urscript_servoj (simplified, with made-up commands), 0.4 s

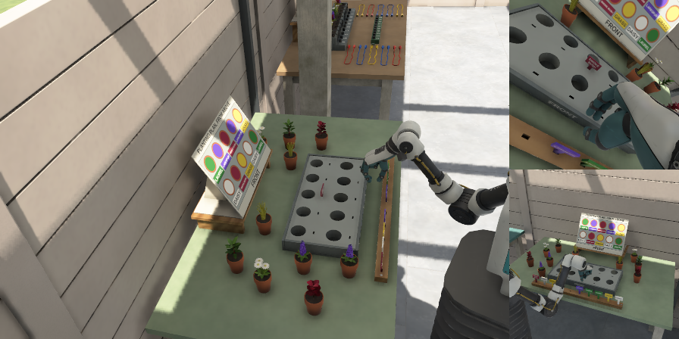R joints 30 17 112 29 -103 -7, 519 -267 76, -2 0 -100, 94 34 -2, 17, tips 15 31 124, 24 63 126, 7 62 125, -10 40 66, -22 39 59. Torso joints 342. Base. Camera 49 994 1161, 50 -61 -61, -81 -57 -9
servoj([0.5199, 0.3004, 1.9598, 0.5141, -1.7972, -0.1188])
rq_move(210)
set_thumb([0.015, 0.031, 0.124])
set_index([0.024, 0.063, 0.126])
set_middle([0.007, 0.062, 0.125])
set_ring([-0.010, 0.040, 0.066])
set_little([-0.022, 0.039, 0.059])
set_torso([0.342])
set_base([0.000, 0.000, 0.0000])

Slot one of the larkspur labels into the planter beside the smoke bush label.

servoj([0.4294, 0.4426, 2.0781, 0.6485, -1.8181, -0.0211])
set_index([0.024, 0.063, 0.125])
set_little([-0.021, 0.039, 0.059])
set_base([0.000, 0.000, -0.0001])
